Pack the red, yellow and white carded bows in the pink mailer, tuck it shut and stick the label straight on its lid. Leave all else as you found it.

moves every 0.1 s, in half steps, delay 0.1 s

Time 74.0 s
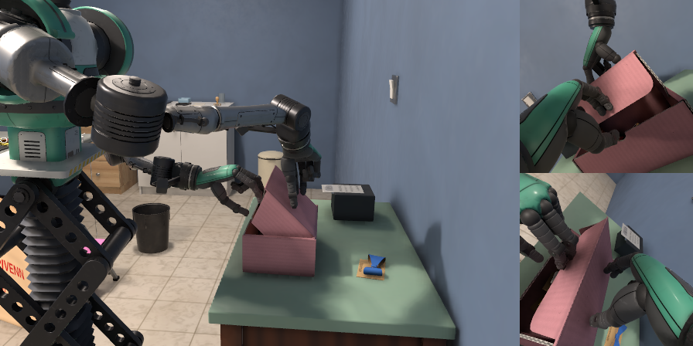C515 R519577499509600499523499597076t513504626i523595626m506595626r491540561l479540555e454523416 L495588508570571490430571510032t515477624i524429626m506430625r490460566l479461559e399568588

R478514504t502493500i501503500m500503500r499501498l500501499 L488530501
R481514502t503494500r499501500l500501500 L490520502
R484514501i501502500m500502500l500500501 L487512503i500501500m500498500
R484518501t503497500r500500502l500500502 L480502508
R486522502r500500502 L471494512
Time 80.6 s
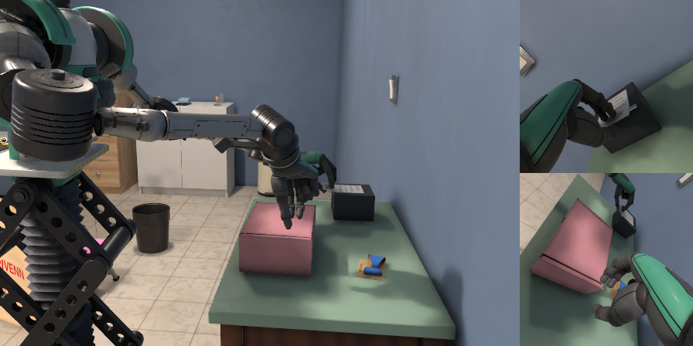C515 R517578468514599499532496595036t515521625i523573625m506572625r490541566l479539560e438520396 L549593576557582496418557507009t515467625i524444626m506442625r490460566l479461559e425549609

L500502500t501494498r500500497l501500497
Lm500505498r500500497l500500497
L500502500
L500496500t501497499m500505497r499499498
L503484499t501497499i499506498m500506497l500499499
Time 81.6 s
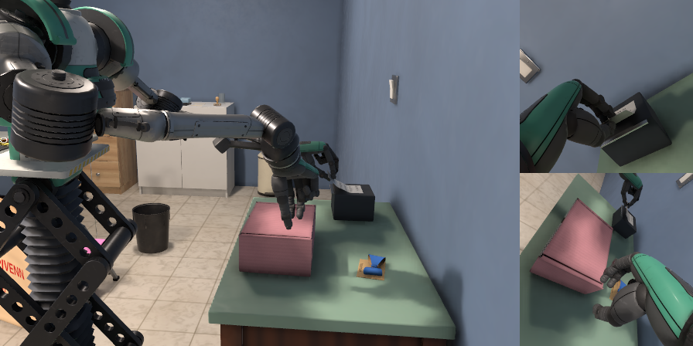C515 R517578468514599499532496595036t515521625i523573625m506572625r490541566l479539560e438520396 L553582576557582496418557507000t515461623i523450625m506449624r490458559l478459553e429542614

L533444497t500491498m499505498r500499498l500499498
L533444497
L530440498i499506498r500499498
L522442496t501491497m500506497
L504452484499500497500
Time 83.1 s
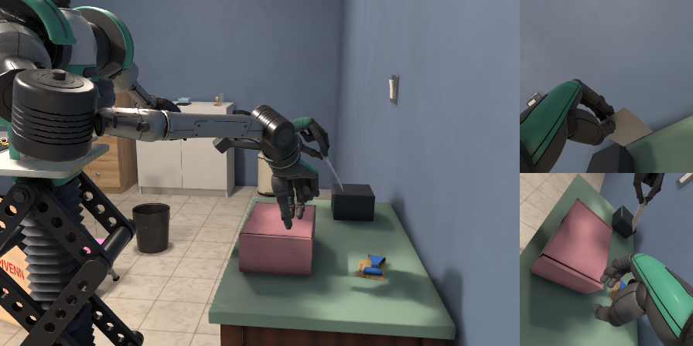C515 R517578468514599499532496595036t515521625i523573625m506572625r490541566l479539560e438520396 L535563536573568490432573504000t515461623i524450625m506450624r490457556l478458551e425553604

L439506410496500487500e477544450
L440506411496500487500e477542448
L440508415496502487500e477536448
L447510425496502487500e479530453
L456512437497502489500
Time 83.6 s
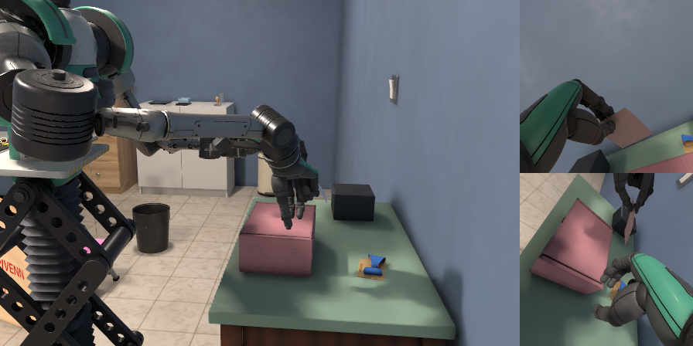C515 R517578468514599499532496595036t515521625i523573625m506572625r490541566l479539560e438520396 L521564515580559487441580502000t515461624i524450625m506450624r490457556l478458551e419563591

L468518452499500493500
L477520466498500495500
L488514480
hold
hold
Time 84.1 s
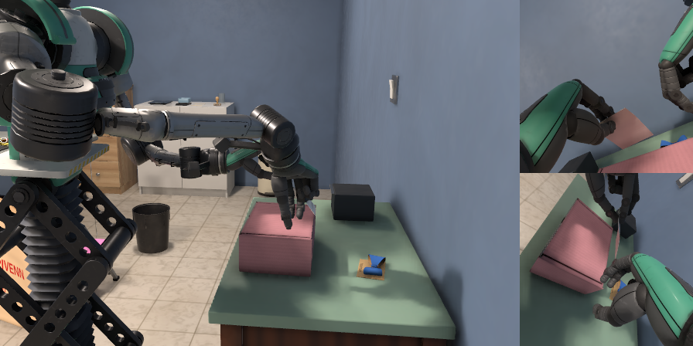C515 R517578468514599499532496595036t515521625i523573625m506572625r490541566l479539560e438520396 L515568505583554486445584501000t515461624i524450625m506450624r490457556l478458551e417566585

hold
hold
hold
L501498503
hold
hold
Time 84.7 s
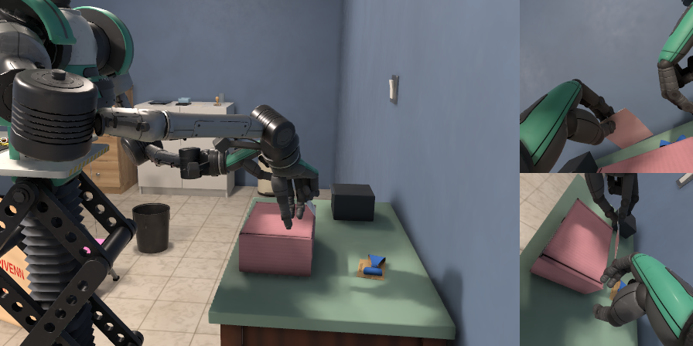C515 R517578468514599499532496595036t515521625i523573625m506572625r490541566l479539560e437520396 L515568505583555486445584501000t515461624i524450625m506450624r490457556l478458551e417566585

hold
L493512501507504499500
L486526502512508499500
L478528502510508498500
L476522503504504500500
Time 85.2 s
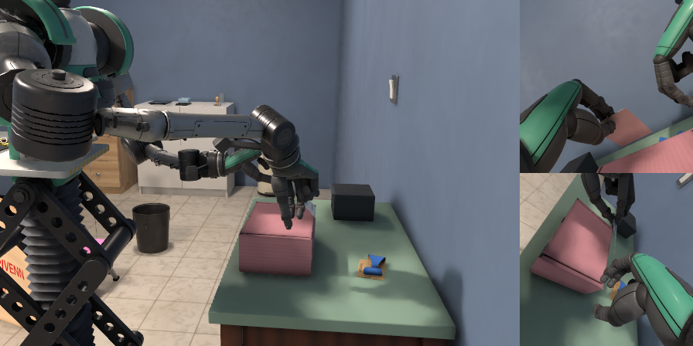C515 R517578468514599499532496595036t515521625i523573625m506572625r490541566l479539560e437520396 L512572506582555486446584508000t515461624i524450625m506450624r490457556l478458551e415566588

L474520502502502505500
R500500504 L473524504502500510500
R506502528496496503500 L478530504503500515500
R513502554493490505500 L480534503502500517500t499490496
R519502577491486509500 L487534504502500514500e495498504
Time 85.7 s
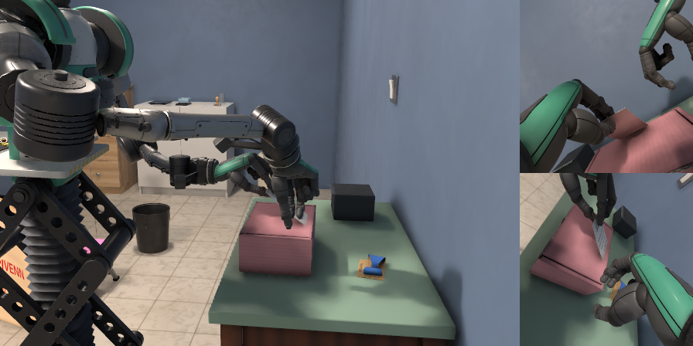C515 R517578472513599498530498595036t515521625i523573625m506572625r490541566l479539560e442521400 L506578506577562486439579510000t515461624i524450625m506450624r490457556l478458551e411566590

R521504590490484511500 L491532504501500512500e498498504
R521506594488482510500 L495528502501500507500e497500501
R521506590489482508500 L496522500
R515510571492486507500 L496512500
R509518548495492504500
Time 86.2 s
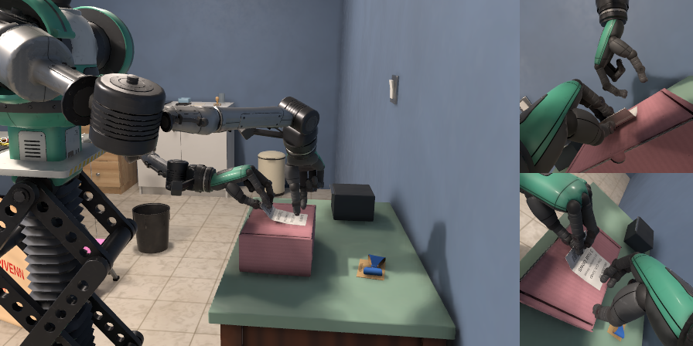C515 R523580494505599490515509598036t515521625i523573625m506572625r490541566l479539560e458523422 L504586507573567487434574510000t515461623i524451625m506450624r490457556l478458551e410566590

R505534525497496501500
R503544508
R500540500
R500526500
R498514499
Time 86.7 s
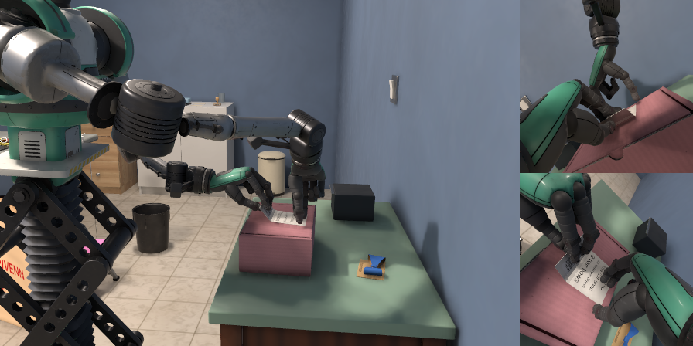C515 R524588499504599488512511599035t515521625i523571624m506572625r490541566l479539560e459526427 L504586507573567487434574510000t515461623i524451625m506450624r490457556l478458551e410566590

Ri500502501
hold
Ri501503502
R500510496i501504502 Lt500492497i499505498m500505497
R500514496 L503498499t500497499i500502499m500502499
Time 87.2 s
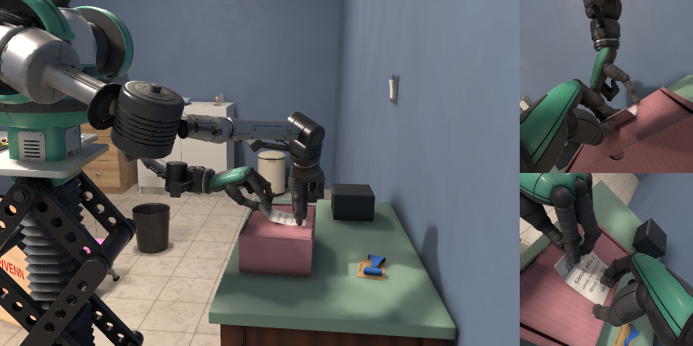C515 R524588499504599489512510599035t515521625i524570625m506572625r490541566l479539560e459526427 L504586507573567487434574510000t515461623i524451625m506450624r490457556l478458551e410566590

R499518497i501505501 L505496498t500501500i500499500m500499500
L505494498t500501500i500498500m500498500
Ri501507501 L507496499t500502500i500498500m500497500
L507496499t500503500i500497500m500497500
Ri501508502 L507496499t500507500i500492500m500492500r500501501l500501501
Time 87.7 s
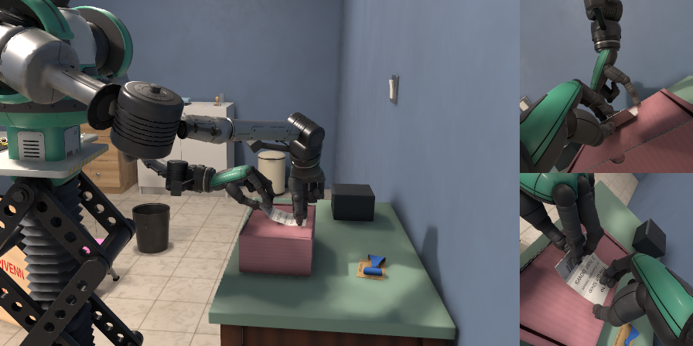C515 R524589500504599490512510599034t515521625i524569625m506572625r490541566l479539560e459526427 L504585507573567487434574510001t515464624i524448625m506447624r490457556l478458551e411566590

Ri500509502m500501501 Lt500512501i500487501m500488501r500501502l500500503
Ri500510502 Lt501507501i500494501m500495501r500502506l501502505
L500498500t501510500i500492500m500494501r500501504l500501503
Ri501511502 L497498501t501509499i500494499m500495500l501503504
Rm501501501 L495500502t501509500r500500502
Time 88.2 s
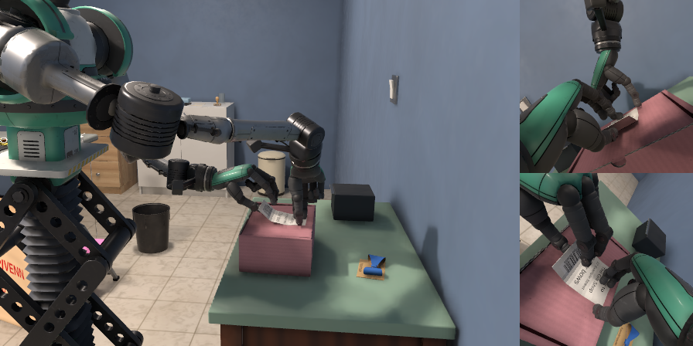C515 R524589499504599490512510599034t515521625i523569625m506572625r490541566l479539560e459526427 L504584507573567487434574510026t515477624i524436625m506436625r490459561l478460556e411566590

Ri501512502 L495500502t500502500i500497500l501501503
Ri501512501 L495500502t500496500r500500502
Ri501513501 L495500502t500492500r500500502
Rm500501500 Ll500500501
Ri501513501 Lr500500502
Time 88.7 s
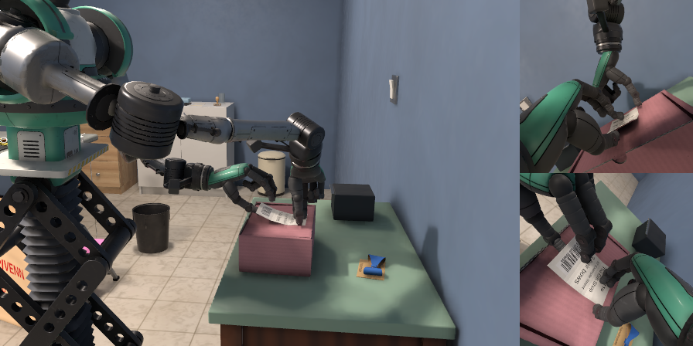C515 R524588499505599490512510599035t515521625i524570625m507572625r490541566l479539560e459526427 L502584507573567487434574510028t515476624i524433625m506433625r490459564l479461559e410566590

L502500501
Ri501513501
Ri501513502 Lr500501501
Ri501514502 L501500503t500503500i500498500m500497500
L487496503
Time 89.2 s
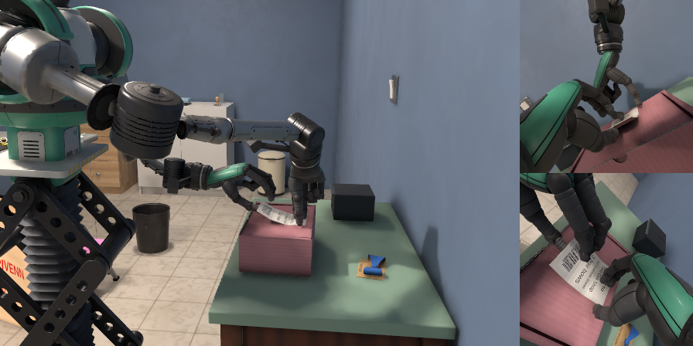C515 R524589499505599490512510599036t515521625i524571625m507573625r490541566l479539560e459526427 L502584507573567487434574510026t515474624i524433625m506433625r490459565l479461559e409566591

L469492504i500498500
L454490506
R498514499i501514501 L451488513t500503500i500496500m500497500
R496500498i501515501 L462486534t500508500i500491500m500491500e479484541
R491486500m500499500 L473484556t500513500i500486500m500486500e481472558
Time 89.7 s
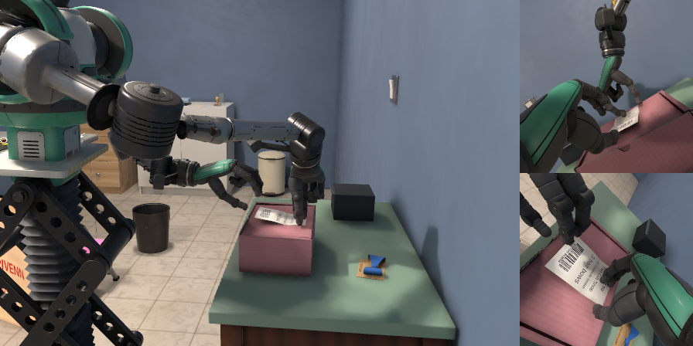C515 R523588499504599489512510599037t515521625i523573625m507573625r490541566l479539560e459526426 L492581509573567487434574510034t515478624i524429625m506429625r490460566l479461559e403564597

R482490504 L476482577t500512500e477456576
R472500506i500494500 L469476590e471440586
R476518503i499488500 L468478583e475436579
R486524502i499488499 L475482566e481442562
R495522497i499491499 L489490539e491464534
